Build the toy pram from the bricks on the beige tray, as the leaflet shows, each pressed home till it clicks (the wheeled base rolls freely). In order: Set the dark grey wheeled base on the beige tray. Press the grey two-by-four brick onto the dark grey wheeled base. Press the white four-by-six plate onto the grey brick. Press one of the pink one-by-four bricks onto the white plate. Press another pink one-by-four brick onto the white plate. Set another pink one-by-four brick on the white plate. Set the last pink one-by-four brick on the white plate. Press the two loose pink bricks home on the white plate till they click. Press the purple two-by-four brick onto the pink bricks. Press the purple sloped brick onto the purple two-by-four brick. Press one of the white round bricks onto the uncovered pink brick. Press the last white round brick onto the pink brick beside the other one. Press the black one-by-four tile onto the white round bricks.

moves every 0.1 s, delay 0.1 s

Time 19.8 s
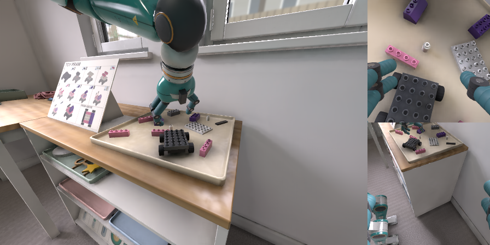C522 R600480231448553568578496563126t500425646i512574647m488574647e606498139 L492530339491581558589480541077t500547646i512454647m488453647e438457336 E538522

L495495541488474473500
L495497540490473473500
L495499539492472473500
L495499539496471474500
L495499538498470476500
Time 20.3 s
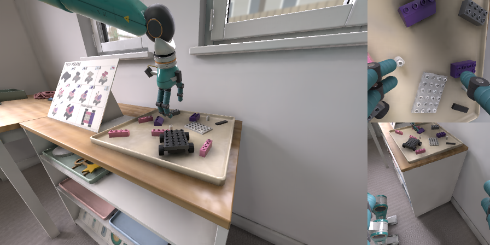C522 R600480231448553568578496563126t500425646i512574647m488574647e606498139 L490528360510590542540457581077t500547646i512454647m488453647e414452328 E538522

L495500538499469479500e496499497
L496501539500468481500
L497500541500467482500
L496501542498468484500
L496501543493469487500
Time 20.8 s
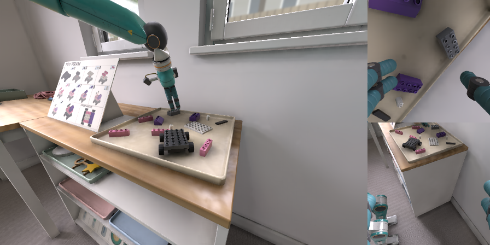C522 R600479231448553568578496563126t500425646i512574647m488574647e606498139 L488527382516586549471456585077t500547646i512454647m488453647e412453327 E538522

L496501541487473491500
L497502532481480498500
L498503524478485502500
L500504518479489503500
L500507512482493503500
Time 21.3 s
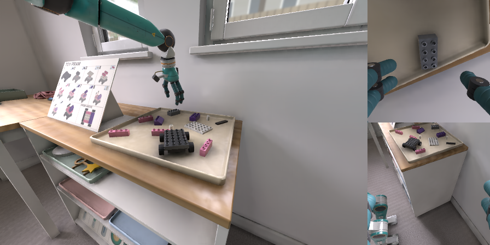C522 R600479231448553567578496563126t500425646i512574647m488574647e606498139 L486529399506596526435484575077t500547646i512454647m488453647e426458333 E538522

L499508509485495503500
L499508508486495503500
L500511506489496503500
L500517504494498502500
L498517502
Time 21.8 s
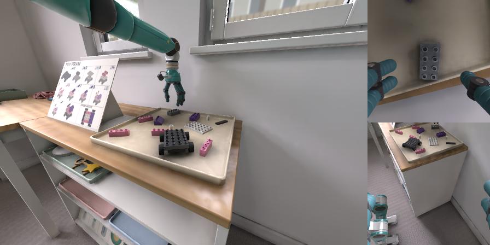C522 R600479231448553567578496563126t500425646i512574647m488574647e606498139 L486536402500600500430500571077t500547646i512454647m488453647e449468338 E538522

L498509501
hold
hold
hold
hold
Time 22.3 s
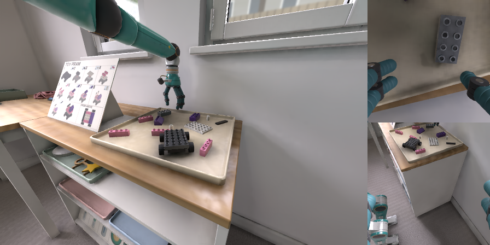C522 R600479231448553568578496563126t500425646i512574647m488574647e606498139 L485538402500600500430500571077t500547646i512454647m488453647e450469338 E538522

L496500500500515500500
L492500499500530500500
L490500499500535500500
L490500499500536500500
L490500498499536500500
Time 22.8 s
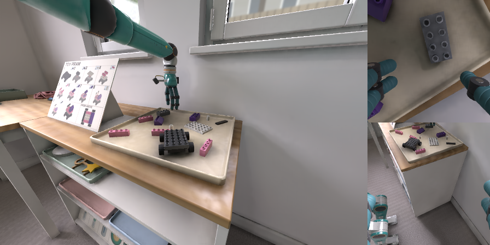C522 R600479231448553568578496563126t500425646i512574647m488574647e606498139 L482538402500600500464500593077t500547646i512454647m488453647e446468338 E538522

L490500499499536500500
L491500499500536500500
L490500498500537500500
L489500499500536500500
L490500499500536500500
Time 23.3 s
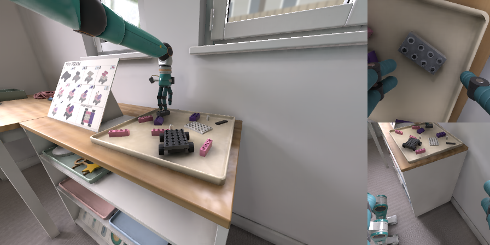C522 R600479231448553568578496563126t500425646i512574647m488574647e606498139 L477538401500600500530500595077t500547646i512454647m488453647e440468337 E538522

L491500499500536500500e492496499
L491500498499534500500
L494499499499521500500
L498501499500508500500
hold
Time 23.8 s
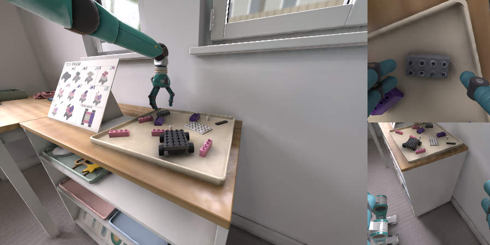C522 R600480231448553567578496563126t500425646i512574647m488574647e606498139 L473538401500600500574500568077t500547646i512454647m488453647e436467336 E538522

L500500500
L500501500
L499506500
L498512500499500500500
L499514500
L500513500
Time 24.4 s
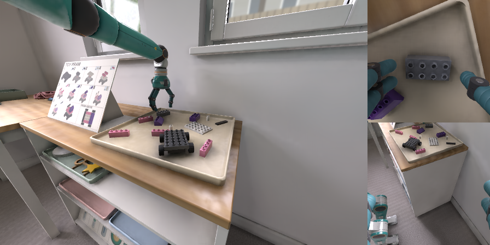C522 R600480231448553568578496563126t500425646i512574647m488574647e606498139 L472541401500600500574500567077t500547646i512454647m488453647e436469336 E538522

L500510500
L500508500
L500505500
hold
hold
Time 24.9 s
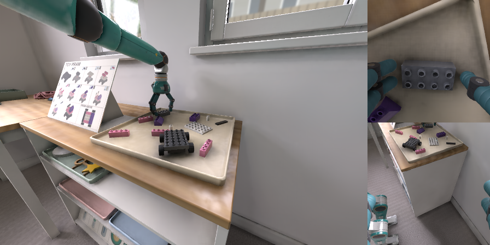C522 R600480231448553568578496563126t500425646i512574647m488574647e606498139 L472546401500600499574500567077t500547646i512454647m488453647e438471337 E538522

hold
Lt500491500i500508500m500508500
Lt500488500i500512500m500511500
Lt500488500i500512500m500511500
Lt500498500i500501500m500502500
Lt500489498i500508499m500507499
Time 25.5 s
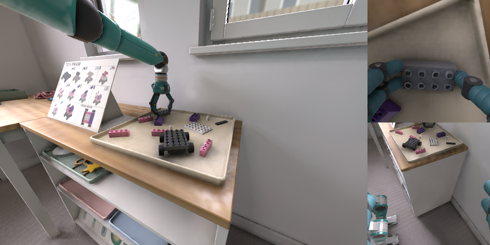C522 R600480231448553567578496563126t500425646i512574647m488574647e606498139 L472546401500600500574500567060t500539646i512462647m488461647e437471337 E538522

Lt500477494i500517497m500516497
Lt500469491i500524495m500523495
Lm500523495
L500495500t500469491i500527494m500526494
L500487500
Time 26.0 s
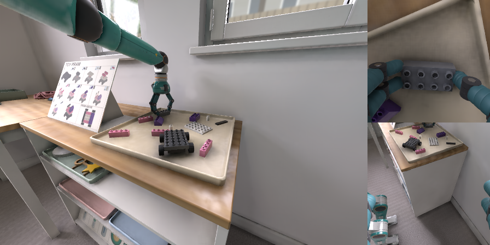C522 R600480231448553568578496563126t500425646i512574647m488574647e606498139 L472546401500600500574500567057t500536645i512462647m488462647e437471337 E538522

L500479498504498499500
L501476494511496498500
L501474492516495497500
L503478485518494495500
L505485477519492493500
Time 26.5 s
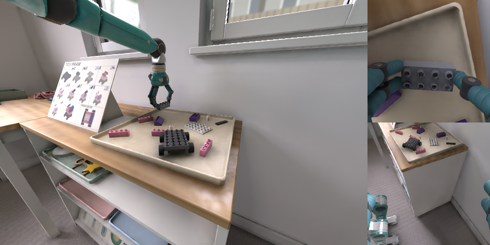C522 R600480231448553568578496563126t500425646i512574647m488574647e606498139 L473534398503598517570486570057t500537645i512462647m488462647e426463334 E538522

L507490471520491492500
L510491462517488490500
L514492449511484487500
L517493439503480485500
L518495436495477484500
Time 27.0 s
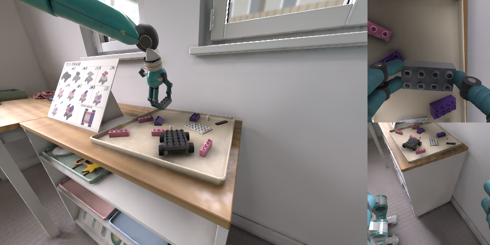C522 R600480231448553568578496563126t500425646i512574647m488574647e606498139 L478528378511588546547454576057t500537645i512462647m488462647e407454324 E538522

L517498437489476486500
L517500437486476488500
L518500438481477493500e512500508
L518500441475479499500e521500513
L517502447472482504500e528507517
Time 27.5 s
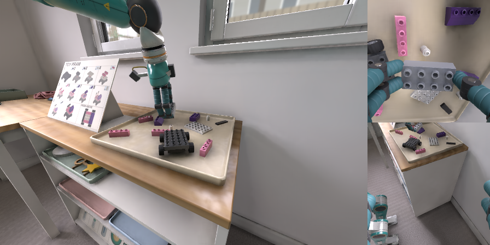C522 R600479231448553567578496563126t500425646i512574647m488574647e606498139 L487527345512595530501469595057t500537645i512462647m488462647e407452324 E538522

L514508455474486508500e531510517
L510513467481491508500e527510514
L506518481e518510509
L502515492e508508504
L500507498499500500500e503504501
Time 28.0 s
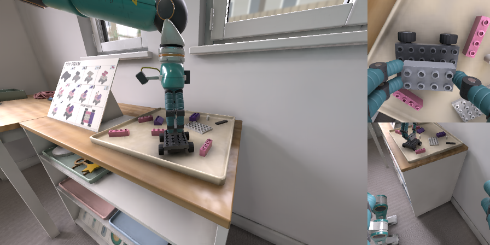C522 R600479231448553567578496563126t500425646i512574647m488574647e606498139 L492533326500600500485500599057t500537645i512462647m488462647e419456331 E538522

L500501500e499502500
hold
hold
hold
L500504500
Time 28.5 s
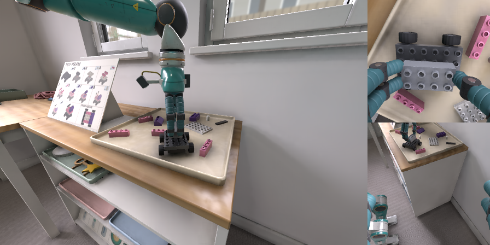C522 R600480231448553567578496563126t500425646i512574647m488574647e606498139 L492534326500600500485500599057t500537645i512462647m488462647e420457331 E538522

L499507500500499500500
L499507500
L500504501
L500503500
L500503500
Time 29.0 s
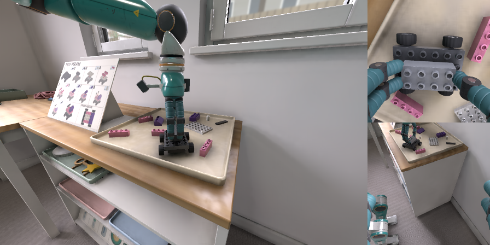C522 R600480231448553568578496563126t500425646i512574647m488574647e606498139 L492537326500600500484500599057t500537645i512462647m488462647e420459332 E538522

L500505500
L500507500
L500509500
L500512500
L500515500
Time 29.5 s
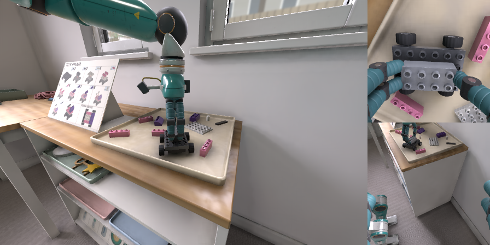C522 R600480231448553568578496563126t500425646i512574647m488574647e606498139 L492538326501600500484501599057t500537645i512463646m488463646e420459332 E538522

L500517500
L500513500
L500514500
hold
hold
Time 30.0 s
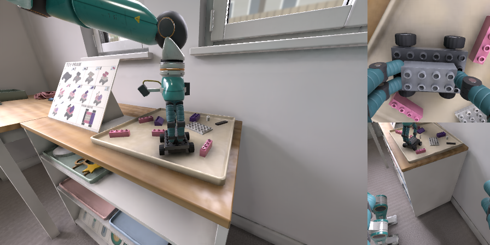C522 R600480231448553568578496563126t500425646i512574647m488574647e606498140 L492539327501600500484500599057t500537645i512463646m488463646e421460332 E538522

hold
L499507500t500483497i500513499m500512499
L500501500t500499500i500501500m500501500
L500500500t500501500i500499500m500499500
L500500499501500500500t500502500i500498500m500498500
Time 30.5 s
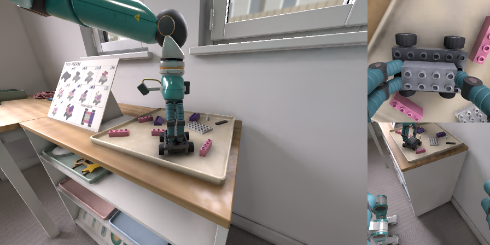C522 R600480231448553567578496563126t500425646i512574647m488574647e606498139 L492538326500600499484501599060t500539645i512462646m488462646e420459332 E538522

L500496499t500503500i500497500m500497500
L500490500t500508500i500492500m500492500
L500481500t500509500i500492500
L500477500t500506500i500495500
L500484500t500502500
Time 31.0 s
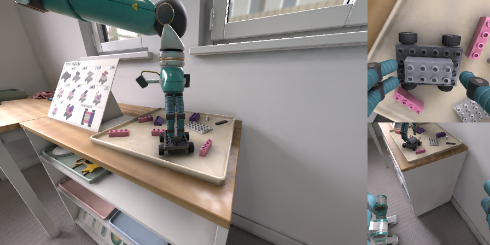C522 R600479231448553568578496563126t500425646i512574647m488574647e606498139 L492533326500600500484500599076t500547645i512454646m488454646e419458331 E538522

hold
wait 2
Lt500501501i500498501m500498501
L500500500t500508502i500491502m500492502
Lt500517502i500485502m500483502
Lt500521500i500478500m500482501
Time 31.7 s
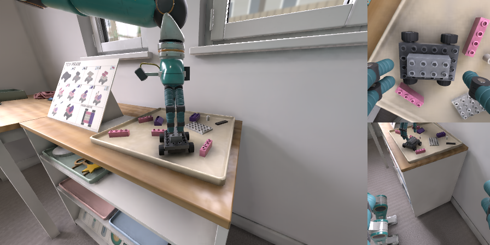C522 R600479231448553568578496563126t500425646i512574647m488574647e606498139 L492530326500600500484500599088t500553647i512448648m488448648e419456331 E538522

Lt500519498i500484499m500482498
Lt500510498i500488498m500489498
Lt500505499i500495499
hold
hold
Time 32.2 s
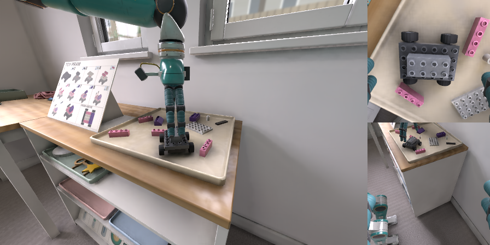C522 R600479231448553568578496563126t500425646i512574647m488574647e606498139 L492530326500600500484500599126t500575645i512426647m488427646e419456331 E538522

L501493502t500490500i500508500m500509500
L503485505501501500500t500488500i500512500m500512500
L509483514505506497500t500489500i500511500m500512500
L515486524510513495500t500492499i500510499m500511499
L521492532512522495500t500493500i500511500m500512500e507498503
